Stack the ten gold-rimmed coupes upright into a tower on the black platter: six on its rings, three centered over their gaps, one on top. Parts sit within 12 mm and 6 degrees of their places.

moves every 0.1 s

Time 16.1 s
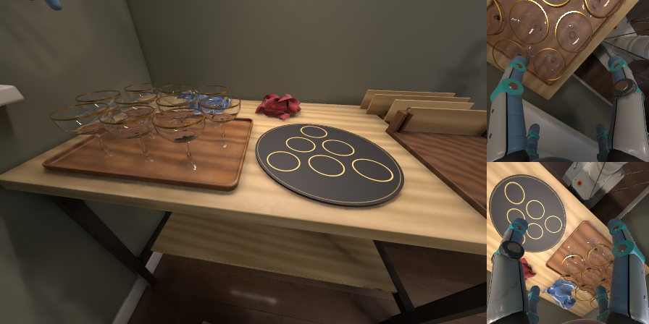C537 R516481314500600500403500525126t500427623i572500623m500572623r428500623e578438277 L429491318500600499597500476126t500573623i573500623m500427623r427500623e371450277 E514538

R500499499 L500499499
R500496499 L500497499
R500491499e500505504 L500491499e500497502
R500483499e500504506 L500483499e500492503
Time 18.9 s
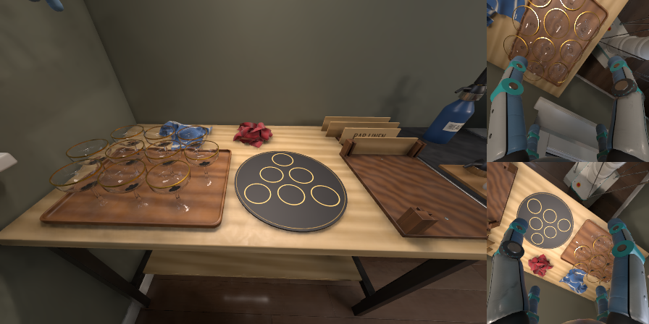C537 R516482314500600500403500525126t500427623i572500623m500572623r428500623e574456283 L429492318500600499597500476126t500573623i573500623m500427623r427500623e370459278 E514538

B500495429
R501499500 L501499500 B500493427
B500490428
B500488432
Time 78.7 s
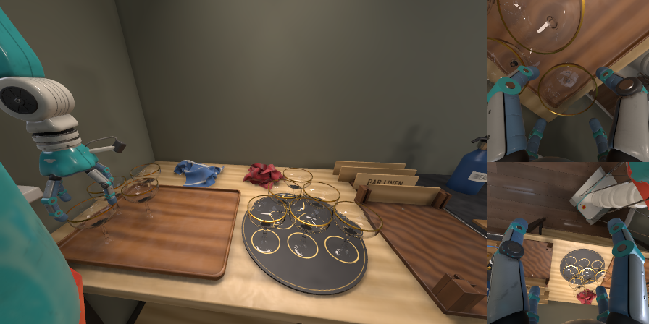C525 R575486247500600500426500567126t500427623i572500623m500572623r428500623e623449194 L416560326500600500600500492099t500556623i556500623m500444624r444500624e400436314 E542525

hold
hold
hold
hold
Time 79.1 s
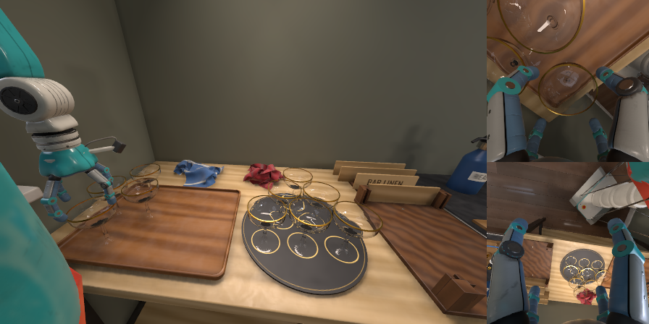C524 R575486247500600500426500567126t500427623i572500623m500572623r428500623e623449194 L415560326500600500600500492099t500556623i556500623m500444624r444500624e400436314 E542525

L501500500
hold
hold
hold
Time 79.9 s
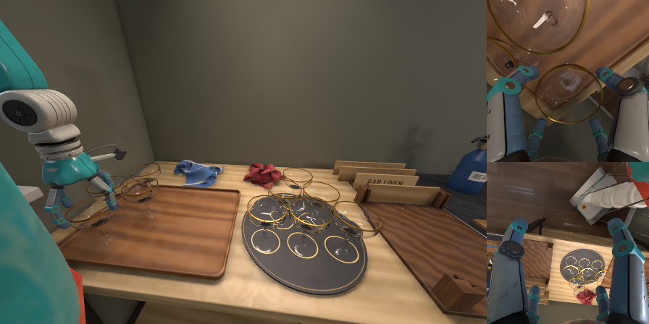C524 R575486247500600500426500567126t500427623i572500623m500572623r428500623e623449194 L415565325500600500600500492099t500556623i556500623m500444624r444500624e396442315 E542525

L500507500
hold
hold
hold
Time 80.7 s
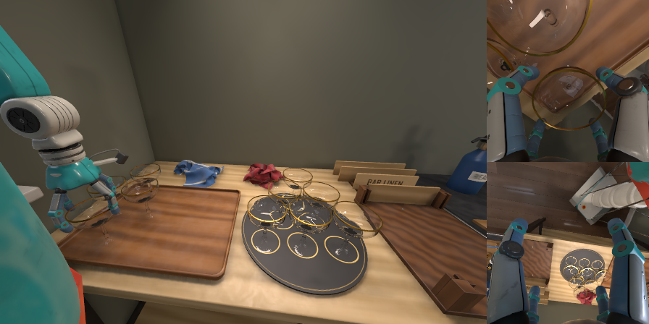C524 R575486247500600500426500567126t500427623i572500623m500572623r428500623e623449194 L415567326500600501600500492099t500556623i556500623m500444624r444500624e395444316 E542525

hold
hold
Lt500491499i491500500m500507499r507500499
Lt500489499i488500500m500510499r510500499
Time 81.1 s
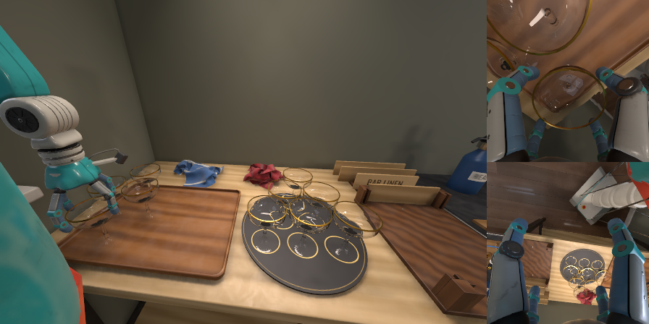C524 R575486247500600500426500567126t500427623i572500623m500572623r428500623e623449194 L415567325500600500600500492095t500554623i555500623m500445624r446500624e395444316 E542525

Lt500493500i499500500m500505500r504500500
Lt500501501i498500501r501500501
Lt500497501i492500501m500508501r506500501
Lt500494500i487500500m500512500r511500500
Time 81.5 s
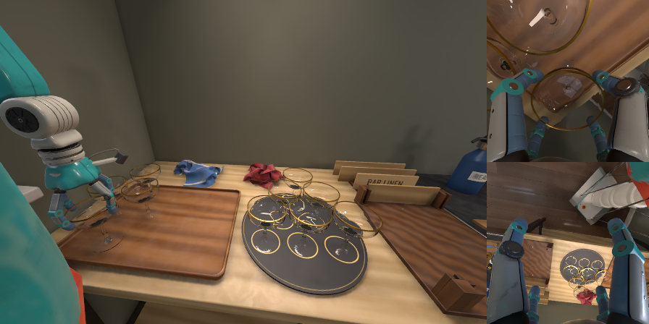C524 R575486247500600500426500567126t500427623i572500623m500572623r428500623e623449194 L415567325500600500600500492088t500551623i550500623m500449623r450500624e395444316 E542525

L499497499m500510500
L499492499
L500484498
L499474498t500494500
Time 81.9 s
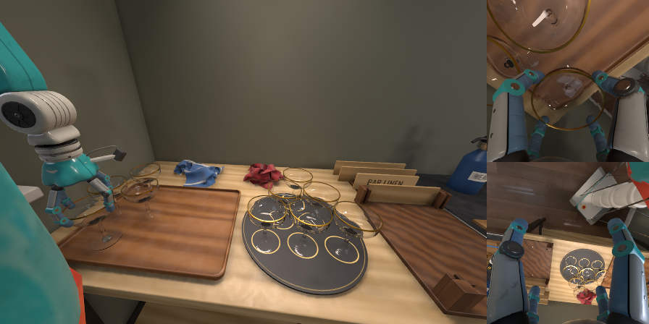C525 R575486247500600500426500567126t500427623i572500623m500572623r428500623e623449194 L415565325500600500600500492086t500550623i548500624m500451624r451500624e397440315 E542525

L499467497
L499465497e529463490
L499465498e518468481
L499464499
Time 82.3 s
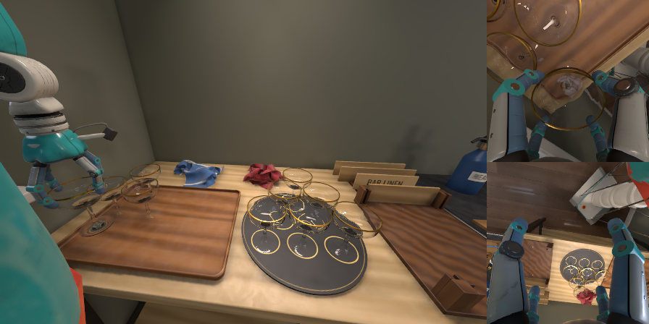C525 R575486247500600500426500567126t500427623i572500623m500572623r428500623e623449194 L414550324499600501600501492086t500550624i548500624m500451624r451500624e407425310 E542525

L501461498
L503458498
L512460503499500499500e477492454
L524464510e474504467
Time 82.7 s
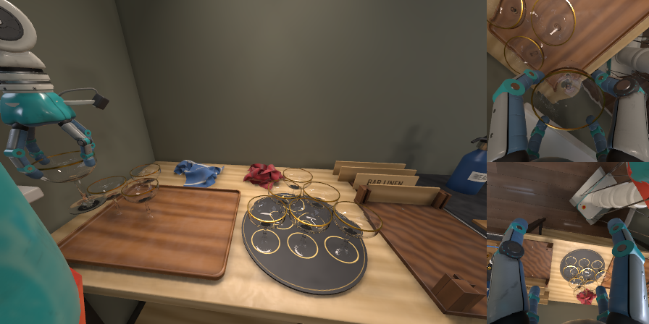C524 R575486247500600500426500567126t500427623i572500623m500572623r428500623e623449194 L417533325500600501600500492086t500550624i548500624m500451624r451500624e402417291 E542525

L534471517i490501500r509501500e483510491
L542481522i490501500r509501500e487517515
L549490524i490501500r509501500e490524533
L551496523i490501499r509501500
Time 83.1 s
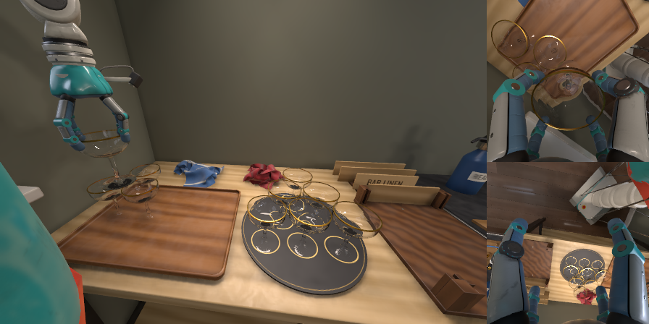C524 R575486247500600500426500567126t500427623i572500623m500572623r428500623e623449194 L434525334500600500600500492086t500550624i548500624m500451624r451500624e395424294 E542525

L551498518i490502499r509502500
L553499513500501500500i490502499m499509500r509502500
L552499508i490502499m499509500r510502499
L548499505i490502499r510502499e501581550
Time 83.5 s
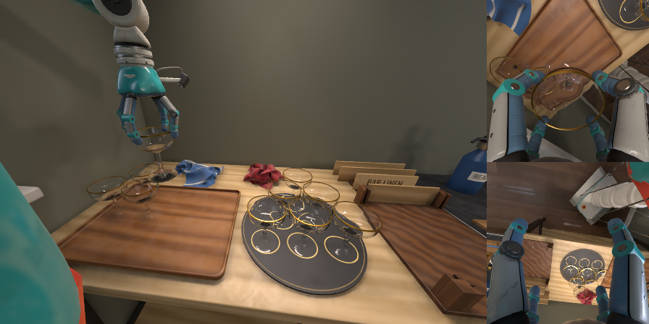C524 R575486247500600500426500567126t500427623i572500623m500572623r428500623e623449194 L457525340499600500600501491086t500550624i548500624m500451624r451500624e394445316 E542525

L546498502i490502499r509502499e516579546
L551498499i490502500m499509500r509502500
L555498496i490502500m499509500r509502500
L556499493i490502500m499509500r509502500
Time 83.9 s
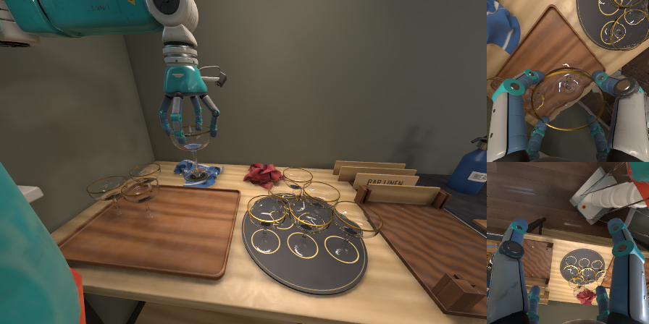C524 R575486247500600500426500567126t500427623i572500623m500572623r428500623e623449194 L479525340500600500600500492086t500550624i548500624m500451624r451500624e407476335 E542525

L555499492i490502500m499509500r509502500
L554499490i490502499m499509499r509502499e557516519
L554498489500500499500i490502499m499509499r510502499e554501515
L554499489i490503499m499509499r509503499e552493511
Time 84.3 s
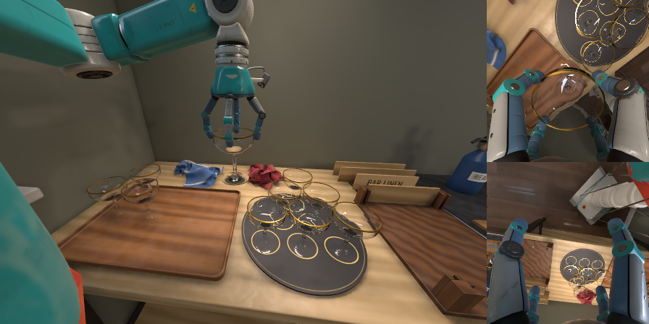C524 R575486247500600500426500567126t500427623i572500623m500572623r428500623e623449194 L503525337500600500600500492086t500550624i548500624m500451623r451500624e432483344 E542525

L554500489i490503499m499509500r509503499
L553500489i490503499m499509500r509503499
L553502488i490503499m499509500r509503499
L553503489i490503500m499509500r509503500
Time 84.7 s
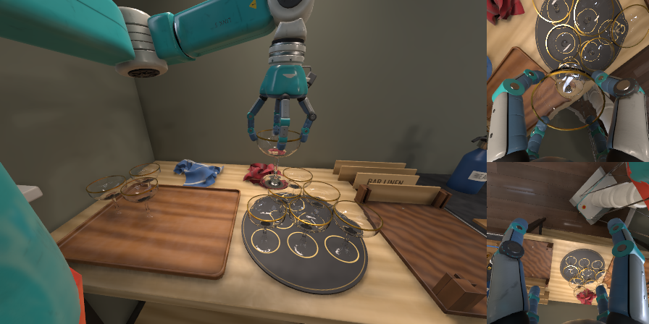C525 R575486247500600500426500567126t500427623i572500623m500572623r428500623e623449194 L527526332500600500600500491086t500550624i548500623m500451623r451500623e456484345 E542525

L553505489i490503500m499509500r509503500
L551508489i490503500m499509500r510503500
L547511490i490503499m499509500r510503500
L537512492i490503499m499509500r510503500
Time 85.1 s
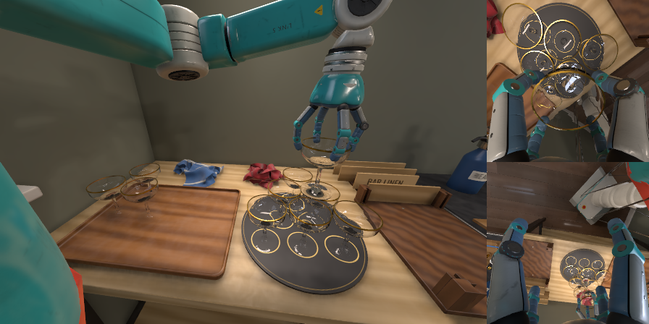C525 R575486247500600500426500567126t500427623i572500623m500572623r428500623e623449194 L549530328499600500600501492086t500550624i548500624m500451623r451500624e478485339 E542525

L526511494i490503499m499509500r510503500
L512506497i490503500m499509500r510503500
Lt500493500i490503500m499509500r510503500
Li490503499m499508500r510503499
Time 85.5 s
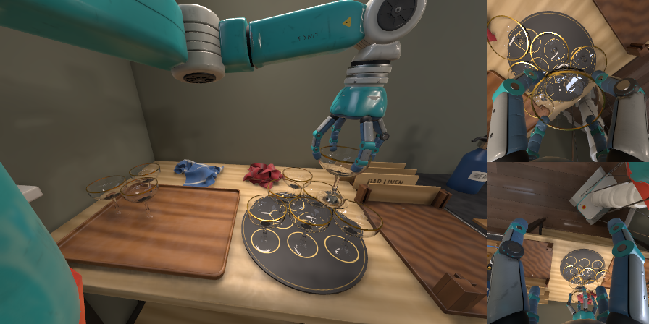C525 R575486247500600500426500567126t500427623i572500623m500572623r428500623e623449194 L556534326500600500600500491086t500550624i548500624m500451623r451500624e484486335 E542525

Li490503499m499508500r510503499
Li490503499m499509500r510503499
Li490503500m499509500r510503500
L500500501i490503500m499509500r510503500
L500504503i490503500m499508500r510503500
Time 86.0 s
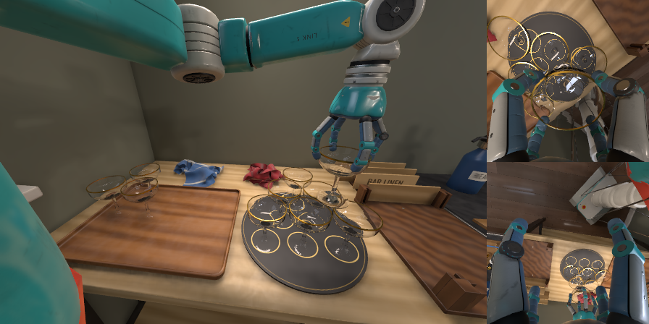C525 R575486247500600500426500567126t500427623i572500623m500572623r428500623e623449194 L556534327500600500600500491086t500549624i548500624m500450623r451500624e484486335 E542525

L500507503i490503499m499508500r510503499
L499507501i490503499m499508500r510503499
L499505499i490503499m499508500r510503499
L499503499i490503500m499508500r510503500
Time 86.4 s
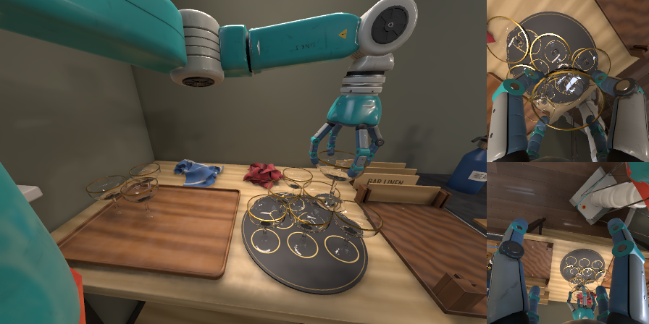C525 R575486247500600500426500567126t500427623i572500623m500572623r428500623e623449194 L556537328500600500600500491086t500549624i548500624m500450623r452500624e484488335 E542525

L500502499i490503500m499508500r510503500
Li490503500m499508500r510503500
L499499499i490503499m499508500r510503499
Li490503499m499508500r510503499
Li491503499m499508500r510503499
Lt500497500i496502500m499504500r505502500
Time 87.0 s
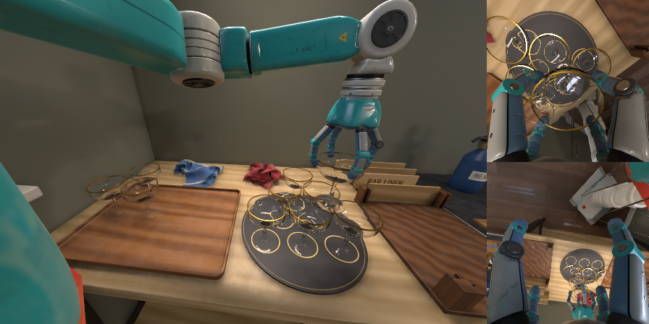C524 R575486247500600500426500567126t500427623i572500623m500572623r428500623e623449194 L556538327500600500600500491086t500549624i549500623m500450623r451500624e484488335 E542525

Lt500501500i500500501m500499500r500500501
Lt500502500i502500500m500498500r498500500
Lt500503500i503500500m500497500r497500500
Lt500503500i504500500m500496500r496500500
Lt500504500i505500500m500496500r495500500
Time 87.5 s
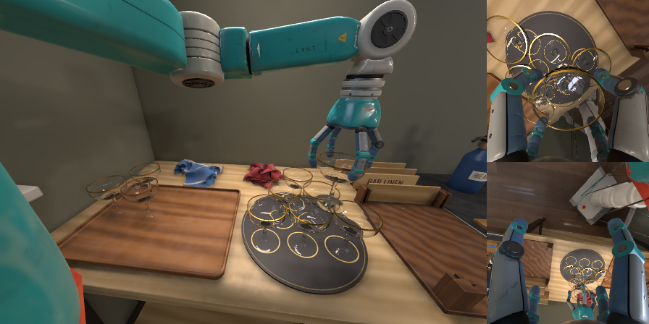C525 R575486247500600500426500567126t500427623i572500623m500572623r428500623e623449194 L556538328500600500600500491094t500553624i553500624m500447624r447500624e484488335 E542525

Lm500497500
hold
Lr498500499
Lr499500499
L499495500
L499490499
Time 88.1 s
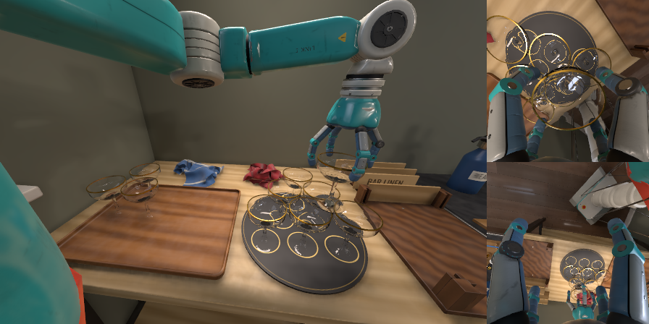C525 R575486247500600500426500567126t500427623i572500623m500572623r428500623e623449194 L556538328500600500600500491098t500556624i555500624m500445624r444500623e484488335 E542525

L499482499
L498476499
L486474501500501500500
L469474504500504500500
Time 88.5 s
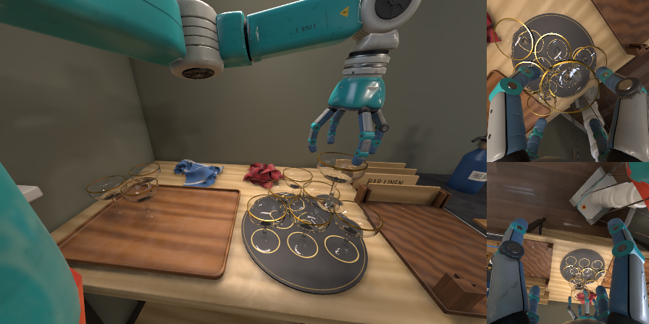C524 R575486247500600500426500567126t500427623i572500623m500572623r428500623e623449194 L554529328500600500600500491098t500556624i555500624m500445624r444500623e482484337 E542525

L455480507500506500500e459489518
L449488507500507500500e450486518
L446495507500507500500
L446499507499506501500
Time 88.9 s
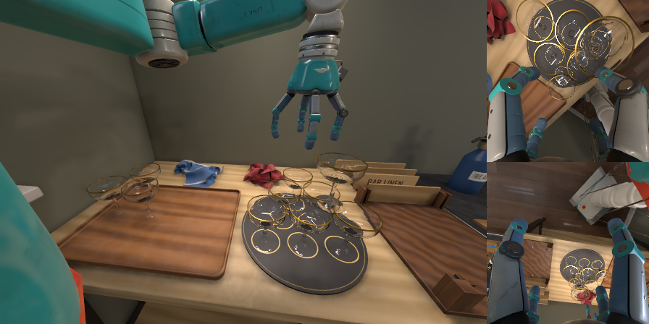C524 R575486247500600500426500567126t500427623i572500623m500572623r428500623e623449194 L533524331501600500598499481098t500556624i555500624m500445624r444500623e462479344 E542525

L446501507499506501500
L446504507500507500500
L447507507500507500500
L447509507500507501500
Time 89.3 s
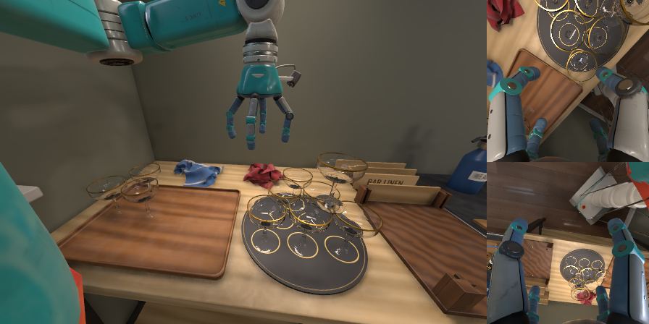C524 R575486247500600500426500567126t500427623i572500623m500572623r428500623e623449194 L510526335501600500596499472098t500556624i555500624m500445624r444500623e438478345 E542525

L448511508500507501500
L448513508500507500500
L449515507500507500500
L449516507500507501500
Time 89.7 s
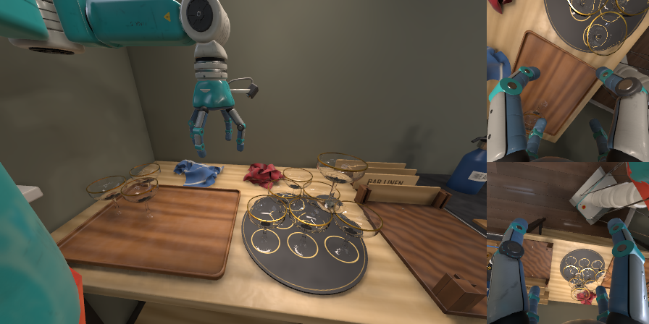C525 R575486247500600500426500567126t500427623i572500623m500572623r428500623e623449194 L488532338501600500592500461098t500556624i555500624m500445624r444500623e415474339 E542525

L450517507500506500500
L450518507500506500500
L450519507500507500500
L451520507500507500500
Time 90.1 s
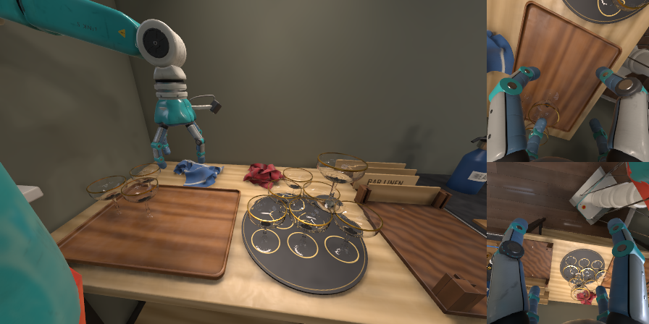C524 R575486247500600500426500567126t500427623i572500623m500572623r428500623e623449194 L466540341501600500588500452098t500556624i555500624m500445624r444500623e398463327 E542525

L451521508500507500500
L452522508500506501500
L453522507500506501500
L453524507500507500500
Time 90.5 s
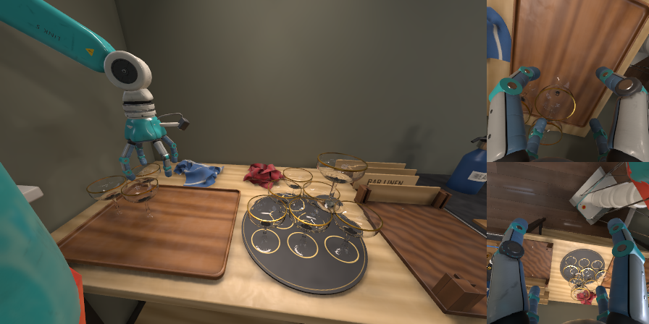C524 R575486247500600500426500567126t500427623i572500623m500572623r428500623e623449194 L445550345500600500583500444098t500556624i555500624m500445624r444500623e392453319 E542525

L458523507500506500500
L466521505500505500500
L478514503500503500500
L490506501
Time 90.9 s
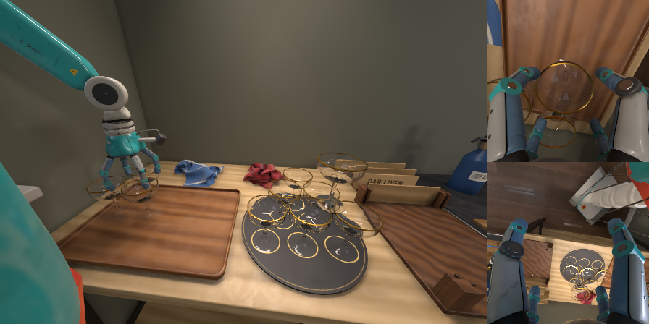C524 R575486247500600500426500567126t500427623i572500623m500572623r428500623e623449194 L430559347500600500578500438098t500556624i555500624m500445624r444500623e391452317 E542525

hold
hold
L501500500
L502507502
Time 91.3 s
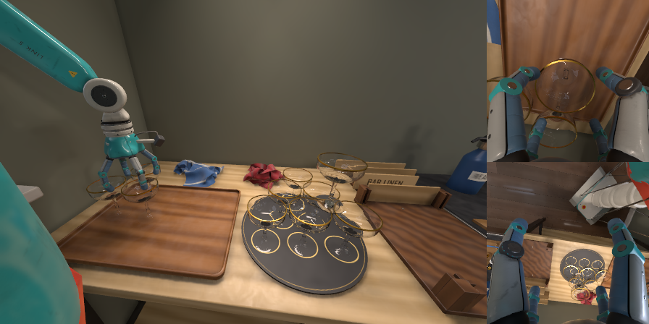C524 R575486247500600500426500567126t500427623i572500623m500572623r428500623e623449194 L430560347500600500578500438098t500556624i555500624m500445624r444500623e391452317 E542525

L502514504
L501517503
L500514501
L500508499
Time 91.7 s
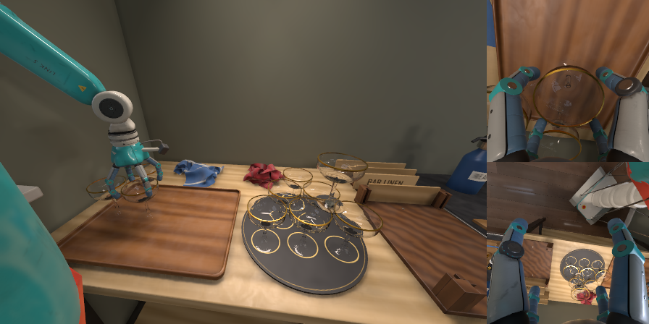C525 R575486247500600500426500567126t500427623i572500623m500572623r428500623e623449194 L431567348500600500578500438098t500556624i555500624m500445624r444500623e391458320 E542525

L500502499501501500500
hold
hold
Lt500496500i497500500m500503500r504500500
Lt500489500i490500500m500511500r511500500
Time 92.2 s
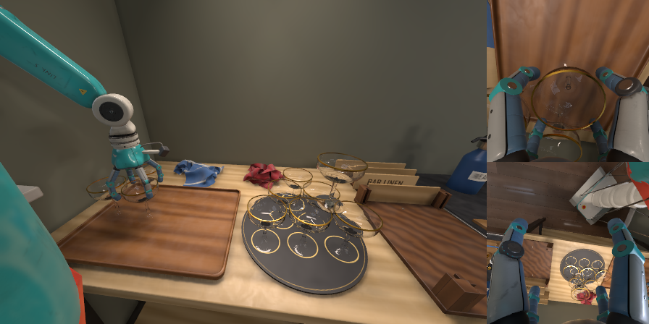C524 R575486247500600500426500567126t500427623i572500623m500572623r428500623e623449194 L431567348500600500578500437097t500555624i555500624m500445624r445500623e391459320 E542525

Lt500497500i496500500m500504500r505500501
Lr502500500
Li498500500m500502500r503500500
Lt500497500i492500500m500508500r509500500
Lt500493500i486500499m500514499r515500499
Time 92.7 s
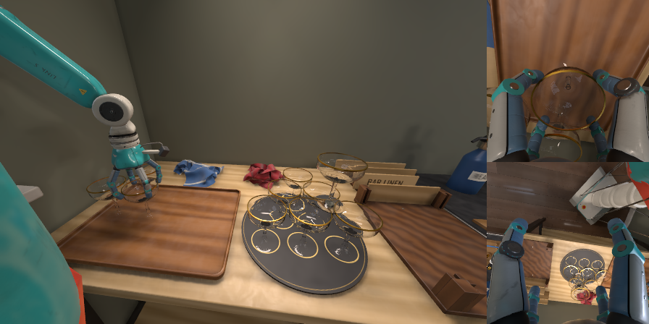C524 R575486247500600500426500567126t500427623i572500623m500572623r428500623e623449194 L431567348500600500578500437087t500551624i550500624m500451624r451500623e391459320 E542525

Lt500492500i485500499m500514499r515500499
L500498499
L500494499
L501489499
L505482499
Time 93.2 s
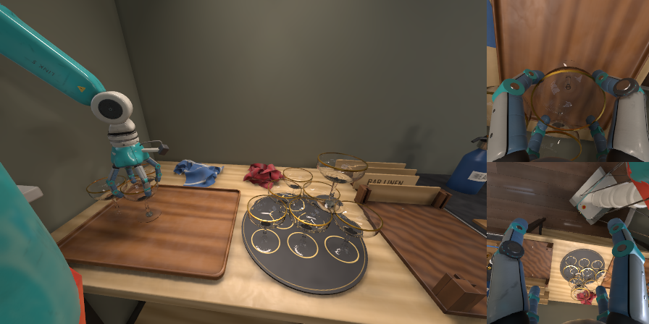C525 R575486247500600500426500567126t500427623i572500623m500572623r428500623e623449194 L431566348500600500578500437084t500550624i549500624m500453624r452500623e391457319 E542525

L511475499
L522470501500499500500
L534469501500498500500
L542472501499498500500
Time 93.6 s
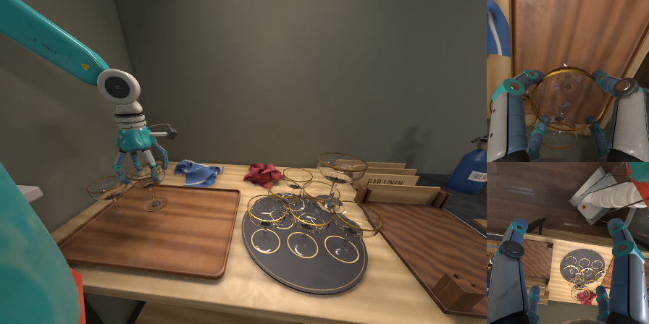C524 R575486247500600500426500567126t500427623i572500623m500572623r428500623e623449194 L440554349500600501579500438084t500550624i549500624m500453624r452500623e392454319 E542525

L546475501499498500500
L548479501500498500500
L549482501500498500500
L550484501500497500500
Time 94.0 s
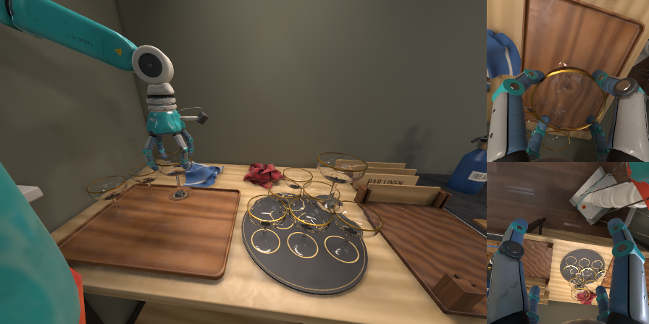C524 R575486247500600500426500567126t500427623i572500623m500572623r428500623e623449194 L461545349500600500581500441084t500550624i549500624m500453624r452500623e397465327 E542525

L551485501
L551485501500498500500
L551484501500498500500e540520523
L550484501501498500500
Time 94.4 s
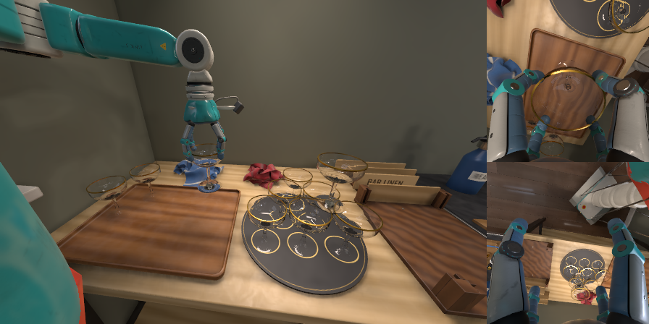C525 R575486247500600500426500567126t500427623i572500623m500572623r428500623e623449194 L483540350499600499583500444084t500550624i549500624m500453624r452500623e413477338 E542525

L550485501501498499500
L550485501500497499500
L550484501
L551485501500498500500
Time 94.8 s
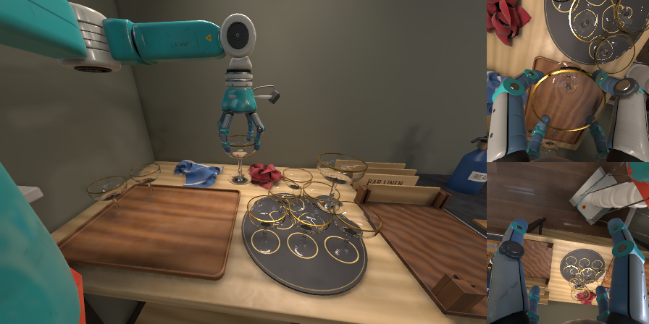C525 R575486247500600500426500567126t500427623i572500623m500572623r428500623e623449194 L503535351500600500585500447084t500550624i549500624m500453624r452500623e433482344 E542525

L551486501500498500500
L551488500500498499500
L550492500500498499500
L549498501501498500500
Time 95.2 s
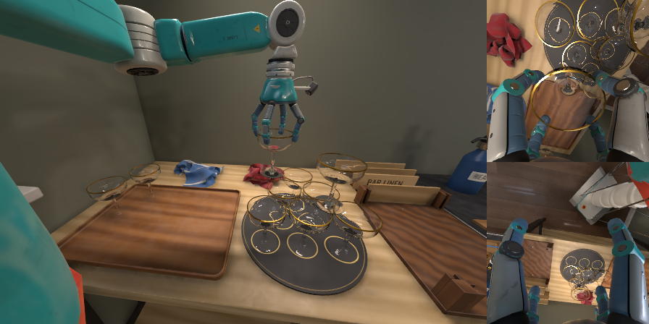C525 R575486247500600500426500567126t500427623i572500623m500572623r428500623e623449194 L528530351500600499586500450084t500550624i549500624m500453624r452500623e456483345 E542525

L546504501501498500500
L537509500500498499500
L525511500
L512506500
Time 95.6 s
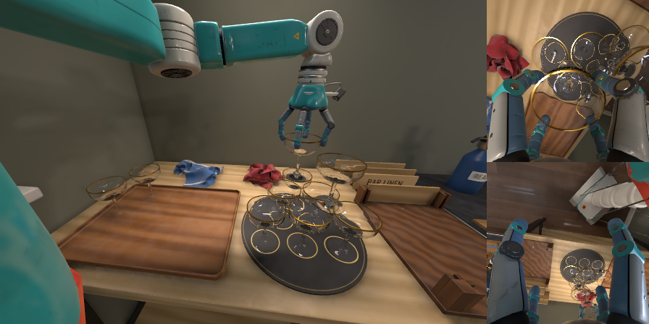C525 R575486247500600500426500567126t500427623i572500623m500572623r428500623e623449194 L543533352499600499588500452084t500550624i549500624m500453624r452500623e473484341 E542525

hold
L500498499
hold
L499499499
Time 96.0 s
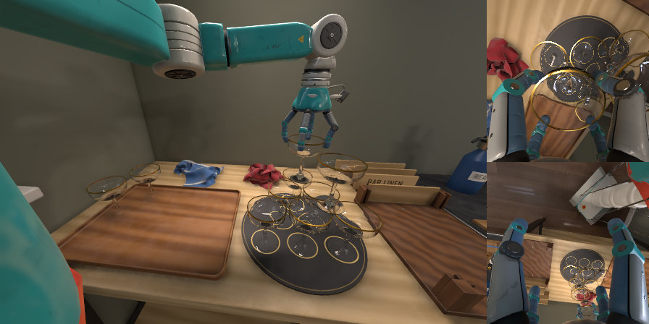C525 R575486247500600500426500567126t500427623i572500623m500572623r428500623e623449194 L546534352500600499588500452084t500550624i549500624m500453624r452500623e474484340 E542525

L500502498501499500500
L502505497
L502507496
L501507498
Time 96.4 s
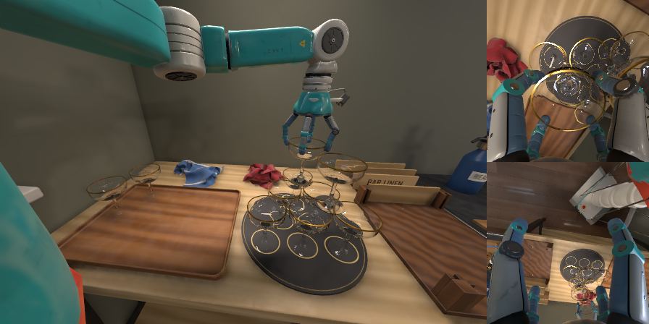C525 R575486247500600500426500567126t500427623i572500623m500572623r428500623e623449194 L546537351500600500588500453084t500550624i549500624m500453624r452500623e474485340 E542525

L500505499
L499503499
hold
L499499499
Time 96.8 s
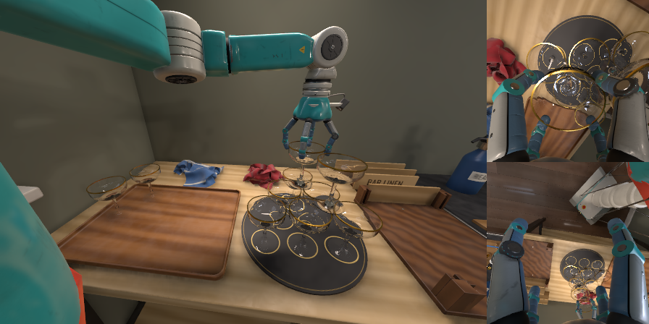C524 R575486247500600500426500567126t500427623i572500623m500572623r428500623e623449194 L546539351500600500588500452084t500550624i549500624m500453624r452500623e475487340 E542525

L499499499
hold
Lt500495499i490500499m500510499r511500499
Lt500498500i496500500m500503500r504500500
Lt500501500i501500500m500499500r499500500
Lt500502500i502500500m500498500r498500500
Lt500503500i503500500m500497500r497500500
Lt500504500i504500500m500496500r496500500
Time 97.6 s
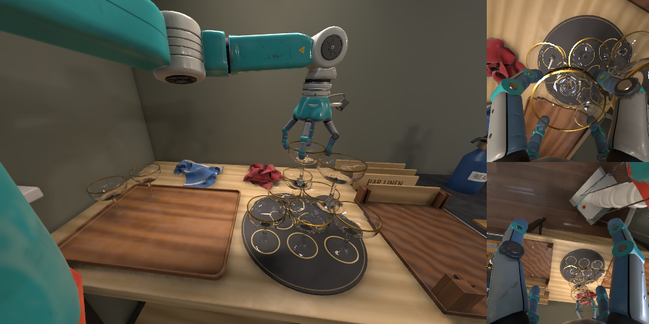C525 R575486247500600500426500567126t500427623i572500623m500572623r428500623e623449194 L546539351500600500588500452089t500552623i551500623m500450623r450500623e474487340 E542525

Lt500504500i505500500m500494500r494500500
Lm500495500
hold
hold
hold
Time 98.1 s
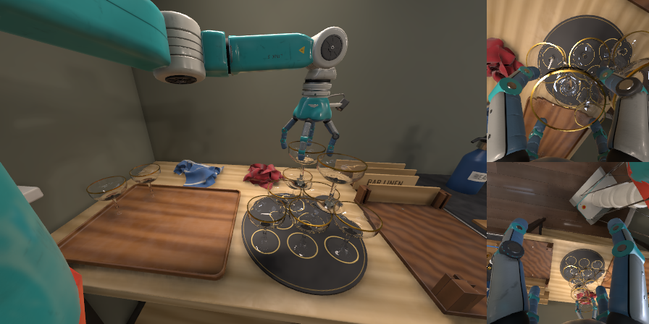C525 R575486247500600500426500567126t500427623i572500623m500572623r428500623e623449194 L546539351500600500588500452098t500556623i556500624m500445624r444500623e474487340 E542525

L499493499
L499487499
L498479499
L495474500
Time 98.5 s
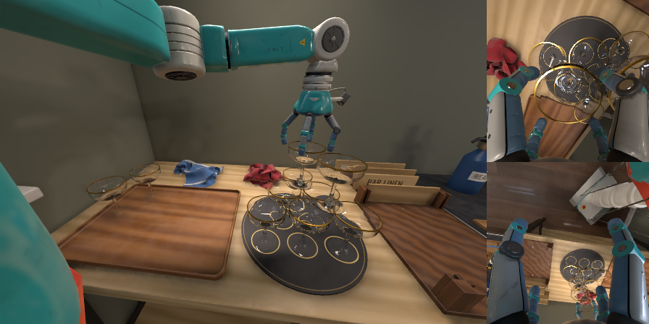C525 R575486247500600500426500567126t500427623i572500623m500572623r428500623e623449194 L546535351500600500588500452098t500556623i556500624m500445624r444500623e474484340 E542525

L480473503500498500500
L463476506500496500500
L451484507500496500500
L447491508500496500500
